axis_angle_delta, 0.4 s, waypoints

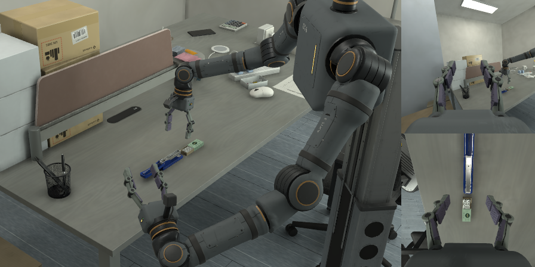R 400 -505 115, 10 10 -99, 72 -69 0, 80. L 574 205 408, 26 -87 41, -94 -32 -9, 56. Camera 640 1387 1196, -15 -86 -49, -99 14 4

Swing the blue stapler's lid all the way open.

done
